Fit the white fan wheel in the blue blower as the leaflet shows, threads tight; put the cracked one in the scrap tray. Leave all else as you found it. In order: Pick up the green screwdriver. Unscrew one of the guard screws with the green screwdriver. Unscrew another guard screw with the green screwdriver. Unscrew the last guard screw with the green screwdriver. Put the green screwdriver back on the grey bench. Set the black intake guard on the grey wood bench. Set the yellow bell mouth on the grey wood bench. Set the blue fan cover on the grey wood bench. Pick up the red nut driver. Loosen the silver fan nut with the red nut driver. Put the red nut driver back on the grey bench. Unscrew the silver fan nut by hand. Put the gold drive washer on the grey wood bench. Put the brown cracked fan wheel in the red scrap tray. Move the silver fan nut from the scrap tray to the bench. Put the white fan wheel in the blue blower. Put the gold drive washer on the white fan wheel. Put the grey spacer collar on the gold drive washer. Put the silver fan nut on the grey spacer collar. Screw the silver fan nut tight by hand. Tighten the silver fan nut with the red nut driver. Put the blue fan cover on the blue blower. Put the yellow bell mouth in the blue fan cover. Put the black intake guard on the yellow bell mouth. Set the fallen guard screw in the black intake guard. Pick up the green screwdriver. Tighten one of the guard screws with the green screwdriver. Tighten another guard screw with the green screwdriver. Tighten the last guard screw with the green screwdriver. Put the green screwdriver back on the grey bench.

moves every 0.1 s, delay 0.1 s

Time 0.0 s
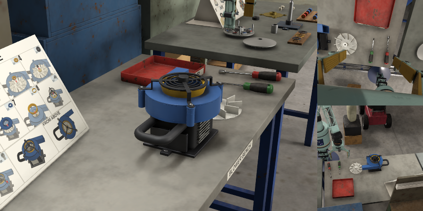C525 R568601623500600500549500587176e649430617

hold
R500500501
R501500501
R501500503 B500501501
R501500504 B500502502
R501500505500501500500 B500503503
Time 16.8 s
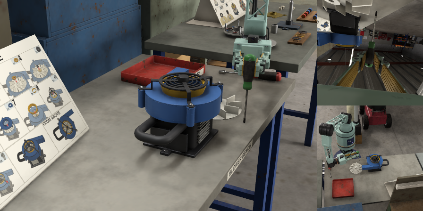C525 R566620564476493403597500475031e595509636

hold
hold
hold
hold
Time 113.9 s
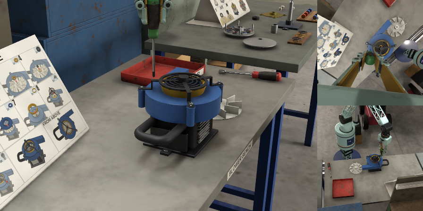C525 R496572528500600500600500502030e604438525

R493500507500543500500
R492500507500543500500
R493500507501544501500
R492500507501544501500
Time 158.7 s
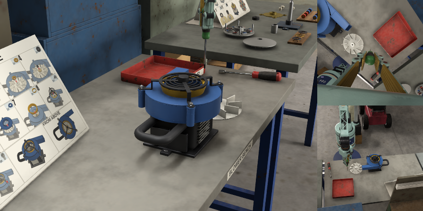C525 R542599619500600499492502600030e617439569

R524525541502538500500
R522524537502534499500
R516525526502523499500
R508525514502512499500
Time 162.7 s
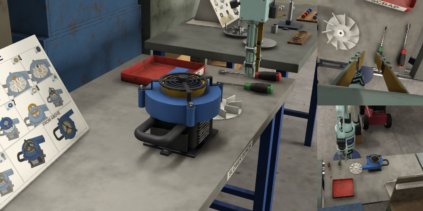C525 R577633605500600501543499590044e617442577

R467476459498494500500
R467477459498494500500
R467477459498494501500
R467476458498494501500
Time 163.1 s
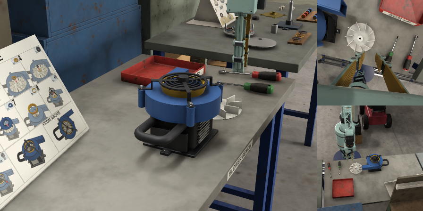C525 R563623589501600502535498594044e616437562

R468476459498494501500
R467477459498494501500
R467477459497494501500
R466478458497494500500
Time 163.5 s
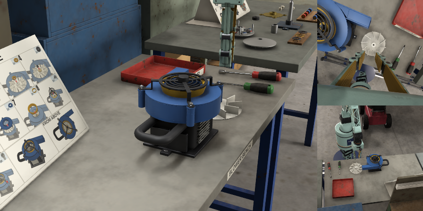C525 R550613572501600502527498596044e616434549

R466481458498494500500
R465485456498494501500
R465488456498493501500
R465490456498493501500
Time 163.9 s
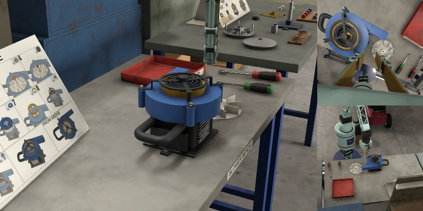C525 R535605555501600502519498598044e614434539

R464491455498494501500
R466490457497494501500
R471492464497495501500
R478495473498496501500
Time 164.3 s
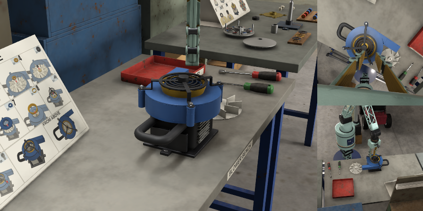C525 R521600537501600501510498600044e608436530

R488498485
hold
hold
hold
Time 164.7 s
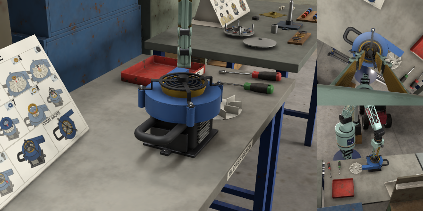C525 R517599532501600501507499600044e605438526

hold
R499512500
R499523500
R499527500
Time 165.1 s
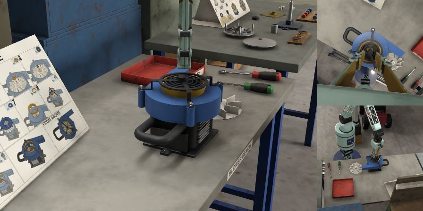C525 R517602532500600500507500600044e605438527

R501519500
R501509500
hold
hold
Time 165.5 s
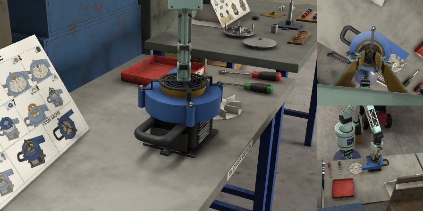C525 R517609532501600500507500600044e600441527

R500499500500500501474
hold
hold
hold
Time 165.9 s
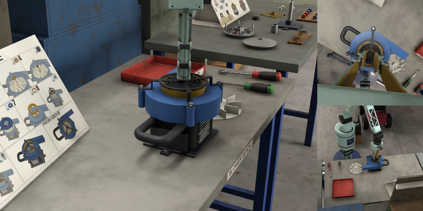C525 R517609532500600500507500600026e600441527

hold
hold
hold
R500501500500500500490
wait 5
R500499500
R500497500
R500495500
R500494500
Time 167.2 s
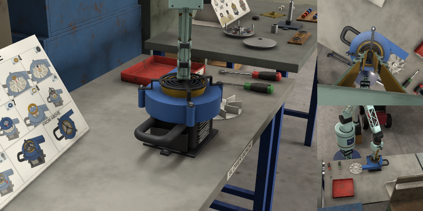C525 R517608532500600500507500600026e601441527

R500494500
R500495500
hold
hold
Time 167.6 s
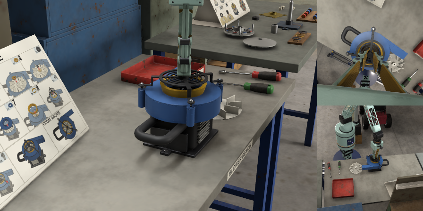C525 R517606532500600500507500600026e602440527

hold
R500491500
R498483501
R487479506
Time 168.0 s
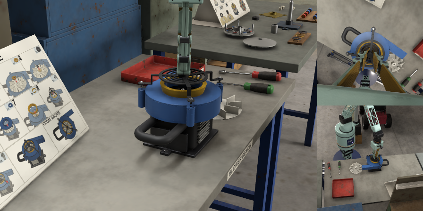C525 R516604532499600500507500600026e603439527

R474485513
R461492520499500498500
R454498524
R451502526
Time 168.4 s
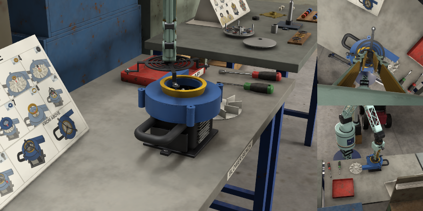C525 R505598538501600499507501600026e600441530

R450502526
R450501527
R451503527
R453509525
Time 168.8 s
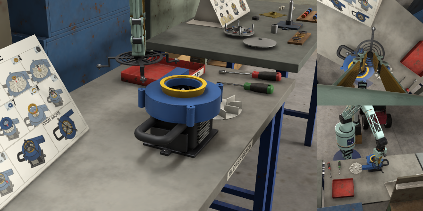C525 R485598549502600499507501600026e586452536

R458519522
R472535515
R486548507
R496555502
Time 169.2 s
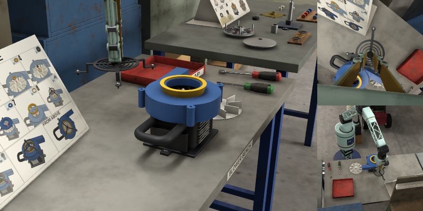C525 R471608557503600498507501600026e572466541

R500555500
R501556500
R501552499
R501541500
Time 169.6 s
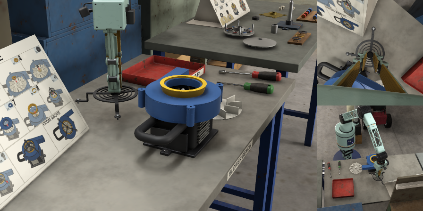C525 R470630557501600499507501600026e564475543

R501528500
R501517500
R500513499
R500508499
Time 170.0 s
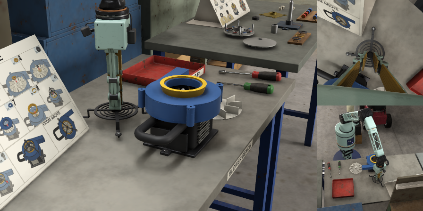C525 R470642557501600499507501600026e560481543

R500504500
R500503500
R500504500
R500504500
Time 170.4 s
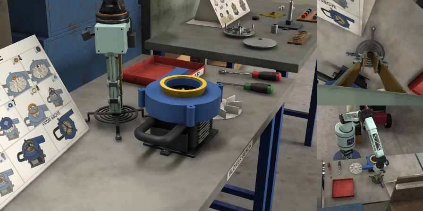C525 R470644557500600499507501600026e559482543

R500503500
hold
hold
hold
R500501500500500500510
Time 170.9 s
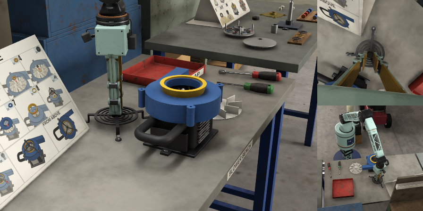C525 R470645557500600499507500600026e558483543

R500501500500500500505
hold
hold
R500499500500500500515
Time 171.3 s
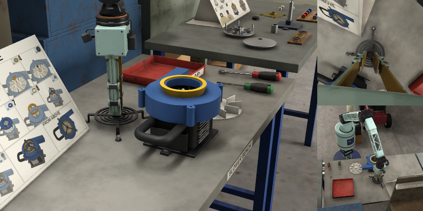C525 R470645557500600500507500600031e558483543

hold
hold
hold
hold
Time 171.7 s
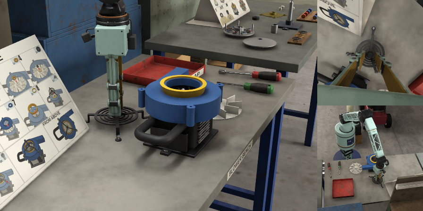C525 R470645557500600500507500600046e558483543

hold
R500497500
R500490500
R500478500
R500466500
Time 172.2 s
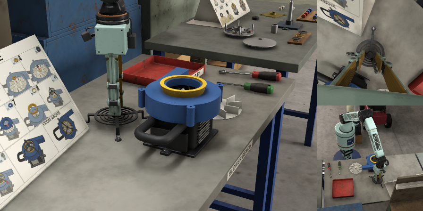C525 R470643557500600500507500600046e559482543

R500456500
R500451500
R504449498500500499540
R510451495500500499540
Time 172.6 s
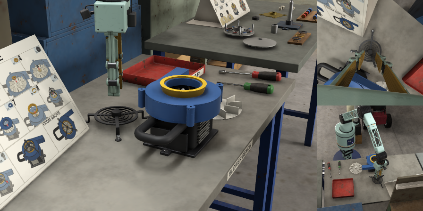C525 R470627557500600500507500600046e566473542

R521460489500500499540
R534473482500500499540
R543485477500500499540
R546493476500500499540
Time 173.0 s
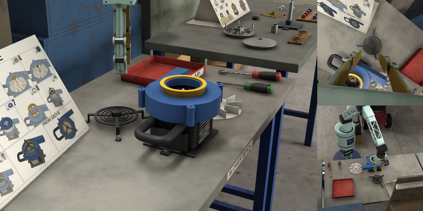C525 R479610553499600500507500600082e577460539

R547498476500500498540
R548499475499500498532
R548498475
R547498476
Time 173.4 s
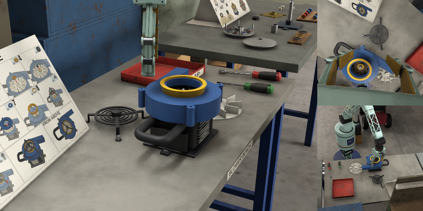C525 R497608542498600501507500600139e590449533

R542499478
R533500483
R521500490
hold
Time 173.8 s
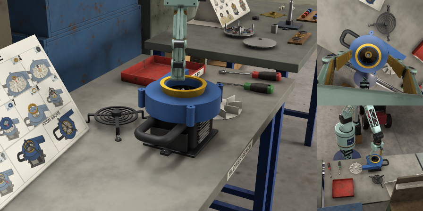C525 R514607533498600500507500600142e601441528

R501500499
hold
hold
hold
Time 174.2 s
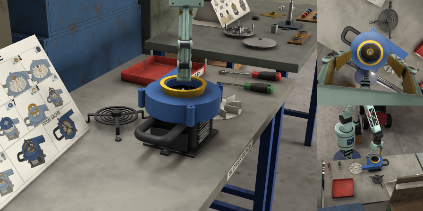C525 R517607532500600500507500600142e601440527

R500514500
R500526500
R500529500
R500520500
